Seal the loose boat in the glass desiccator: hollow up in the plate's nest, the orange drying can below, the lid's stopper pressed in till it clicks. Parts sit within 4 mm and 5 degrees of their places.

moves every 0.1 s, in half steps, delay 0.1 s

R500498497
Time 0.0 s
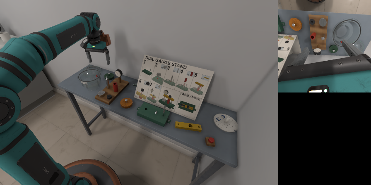C543 R437605430500600500402500522110

R508504491
R518516479500500500460
R538532462503502500460
R558548447506504498460
R574560433509504498460
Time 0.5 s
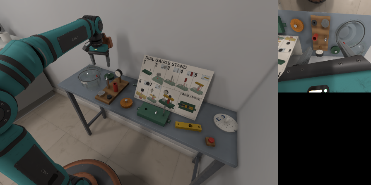C543 R442609426500600501403500522076

R582568426510506496469
R585572424513506497500
R586576422515506495500
R586576422513506494500
R586578422512508495500
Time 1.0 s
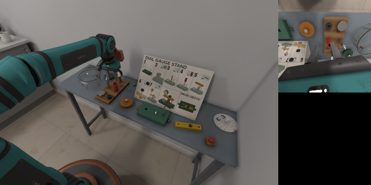C543 R460625411502600510404499526038

R581578429512506495500
R574576436509506495500
R556568451507504496500
R533558471503502497500
R515540487
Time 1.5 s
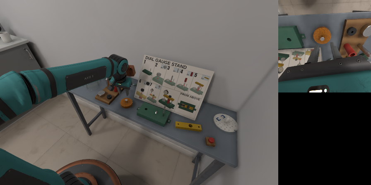C543 R476642397505598517405499531038

hold
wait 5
R499496498
hold
R497496497
hold
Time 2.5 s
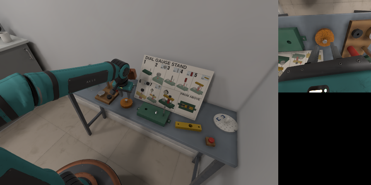C543 R478646396505598517405500530038

hold
hold
R500516503
R499534508
R501546510
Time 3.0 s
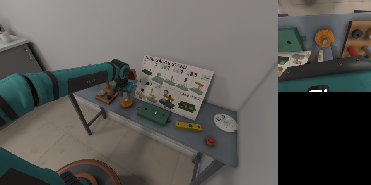C543 R478647396505598517405500530038

R502546509
R502538506
R501530504
R498516501
hold
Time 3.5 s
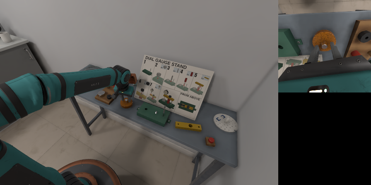C543 R478657398505598516405500530038

R499500498
hold
hold
R499496498500500500471
hold
hold
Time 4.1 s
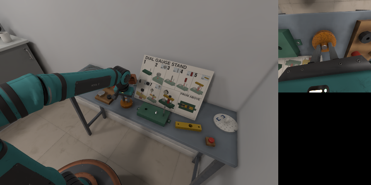C543 R478657398505598517405500530018

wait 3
R498482501
R494466502
R481442509
R465426517
R444408530500498500500
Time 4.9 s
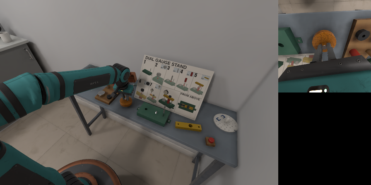C543 R477653399505598516405500530017

R429400540
R420400554
R416406562500498500500
R413416573
R411426577501496502500
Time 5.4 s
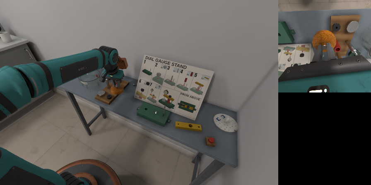C543 R462632409506599516404501529017

R408438586501498502500
R406450587
R405466588
R409482584
R425502566
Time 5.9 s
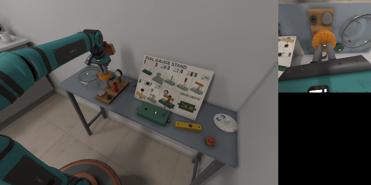C543 R442619427505599516404501528017

R446516544
R470514521
hold
R497500500
hold
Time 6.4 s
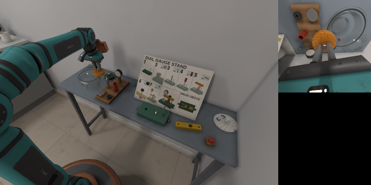C543 R431621437505599516404500528017

hold
hold
hold
R502498496
hold
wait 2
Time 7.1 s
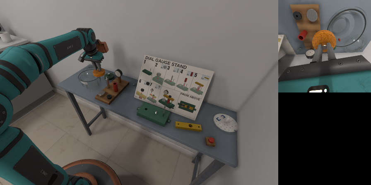C543 R431621437505599517404500528017

R480498507
R459498514
R439500521
R432502522
R427504523
R429512522
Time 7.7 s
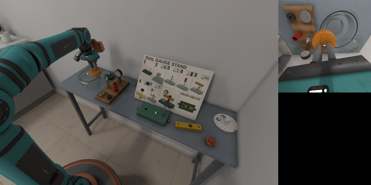C543 R422622440505599516404500528017

R440528520
R456548514
R475564508
R490572501
R499574498
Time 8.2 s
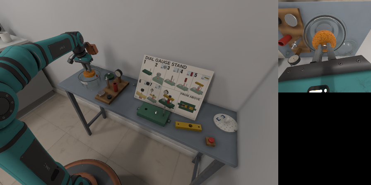C543 R410630445505599516404500528017

R500574497
R500574497
R500572497
R500562497
R500550497
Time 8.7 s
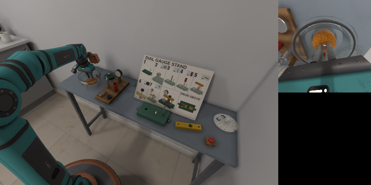C543 R410647445505599516404500528017

R502536499
R502526499
R502514499
hold
hold
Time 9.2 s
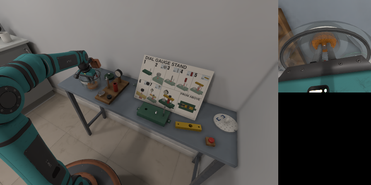C543 R410656445505599516404500528017

R499500498500500500511
hold
hold
hold
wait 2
R502480499
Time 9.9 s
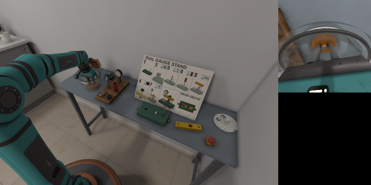C543 R410656445505599516404500528028

R502458499
R500426497
R502404496
R516382491
R537376484500500500504
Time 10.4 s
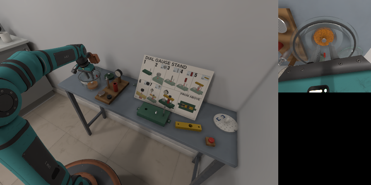C543 R410643444505599516404500528028

R573392471
R604418458
R626444444
R633464437
R637476432
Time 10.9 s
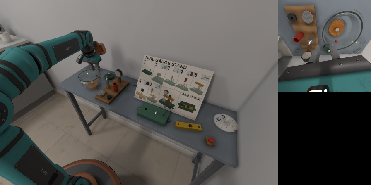C543 R429624437505599517404500528032

R637486429
R635492427
R635496427
R637500426
R636504424
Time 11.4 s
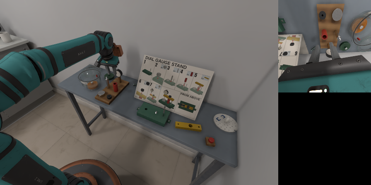C543 R459621422504598517404499528032

R634506423
R633508424502504499500
R634508426503508497500
R634510426507510496500
R636512424509512495500
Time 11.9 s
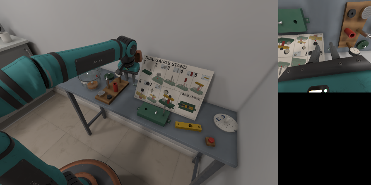C543 R489622406505598518405499531032

R636512424509516495500
R635512427510518494500
R637514429509518492500
R637514429509518492500
R638514430509518492500
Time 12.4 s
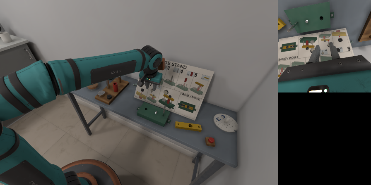C543 R520625390510596525409499542032

R639516432511518491500
R639518435512518492500
R641518436511518491500
R642518438509518492500
R642518440508518493500
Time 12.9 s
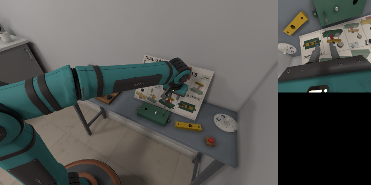C543 R551629376519593531415499553032

R644518443508516493500
R644522446506512492500
R644524449505510493500
R645524453
R646526458
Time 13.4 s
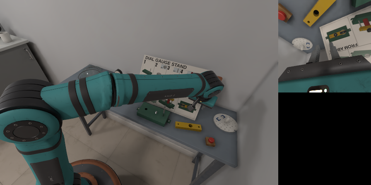C543 R583634364525591533421499561032

R646528463
R643532466
R636536474
R623540483
R590542493
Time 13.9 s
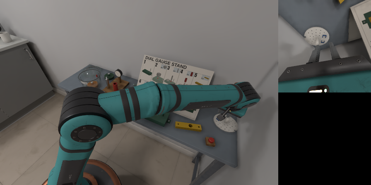C543 R615641357526591533422499562032

R552538499
R523524502
R506510500
hold
hold
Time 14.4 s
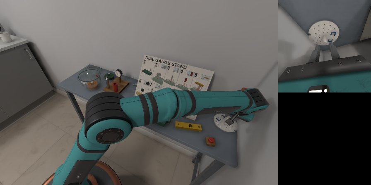C543 R625648357526591533422500562032

hold
hold
hold
R494496500
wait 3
R499496498
hold
R500498500
R502514506
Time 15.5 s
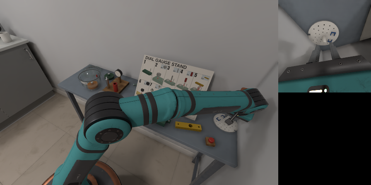C543 R624648357526591533422500562032

R506530510
R509540513
R509540513
R508532512
R506526510
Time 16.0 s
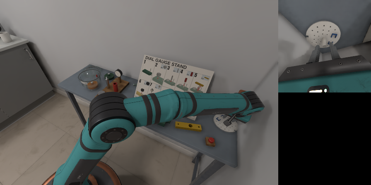C543 R626654359526591533422500562032

R504514505
hold
hold
hold
R499496498500500500475
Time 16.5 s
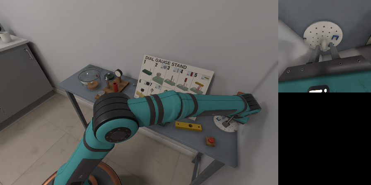C543 R627658360526591533422500562032

hold
hold
hold
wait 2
R485488505
R474476507
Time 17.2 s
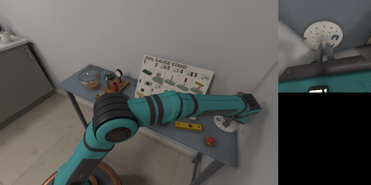C543 R627658360526591533422500562013

R465450509502498499500
R460426503502494499500
R451404495500484500500
R436390487500474500500
R419390480500464500500
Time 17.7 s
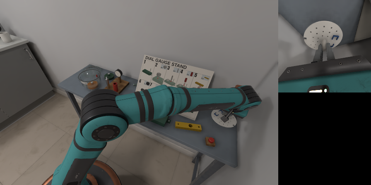C543 R619645361525591535418500557013

R405396476500460500500
R392406477500458500500
R385416481500456500500
R376426486500452500500
R372434492498450501500
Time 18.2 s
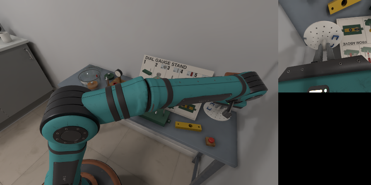C543 R597624357513590541404501530013

R365444501500448503500
R362452509500446503500
R360464519501444502500
R361472529500444500500
R363482540500444500500
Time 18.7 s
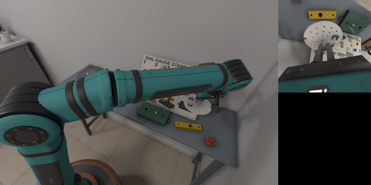C543 R568614358496591542401501489013

R363488550498442501500
R367494557500442503500
R371500562500442503500
R374504565501442502500
R376506568500442500500
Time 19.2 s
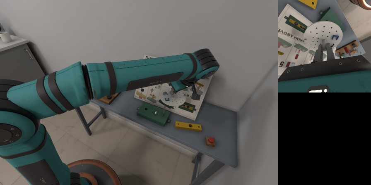C543 R539613370479591536414501448013

R376508571500442500500
R380510572498444501500
R380510572500446503500
R381510574501448502500
R380508572501448502500
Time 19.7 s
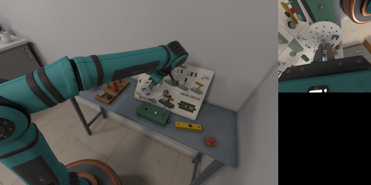C543 R512615386466591523444500417013

R380510572500450500500
R380510572500452500500
R380510572500456500500
R382508571501458502500
R382508571500462503500
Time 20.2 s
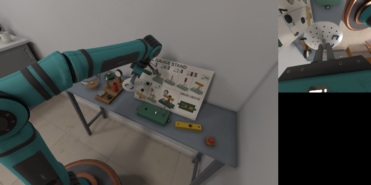C543 R486618402460591510477500403013

R382508571500468503500
R382508571500476500500
R379506571500486500500
R378506569
R378506569
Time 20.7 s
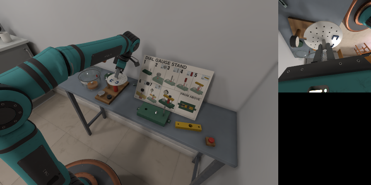C543 R461620417459591501497499400013

R378506569
R376504568
R375504566
R375504564
R377506562
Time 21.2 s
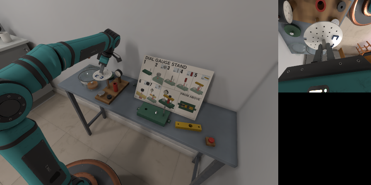C543 R434621432459591501497499400013

R380508560
R387512553
R414520538
R446524523
R475520511
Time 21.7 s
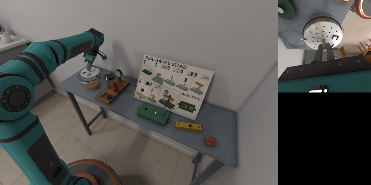C543 R410624443459591501497500400013

R490510504
hold
hold
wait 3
R503498497
hold
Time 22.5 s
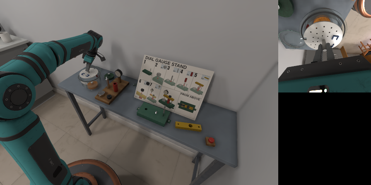C543 R408627444458591501497500400013

hold
hold
R500512497
R500528494501498502500
R500544494
R500550494
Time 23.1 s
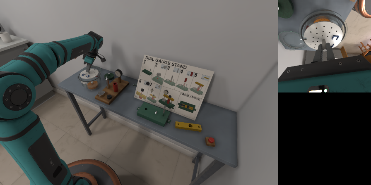C543 R408629444458591501497500400013

R502552499
R502550499
R502540499
R500532497
R500526497
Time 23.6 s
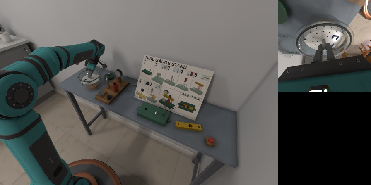C543 R408641444458591501498500400013

R502520499
hold
hold
R500500497
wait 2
R500496497500500500500
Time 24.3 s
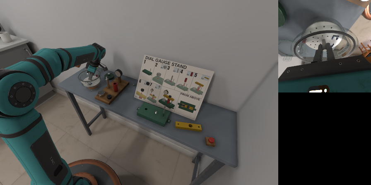C543 R409645444457590501498500400013

hold
hold
hold
R500498500500500500511
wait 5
R500482497502500499500
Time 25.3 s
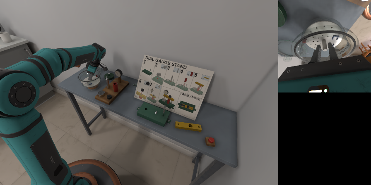C543 R409645444457590501498500400024

R500464497
R503436497
R513416499500500497506
R541402504499494493500
R572398506501488486500
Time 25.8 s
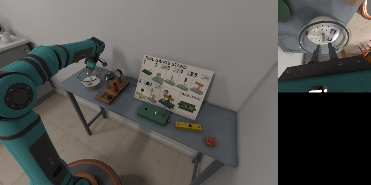C543 R410634444458591501498500400024

R604410516502480477500
R622426524502474472500
R635446531502468466500
R642462535504466462500
R649476532508464461500
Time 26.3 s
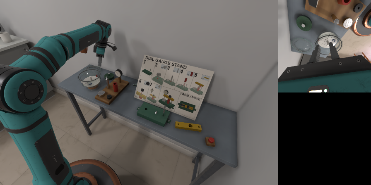C543 R434617449476597497516501401030

R651490528510462460500
R652510513513462460500
R647530502513464463500
R639552486515468466500
R624570475515470468500
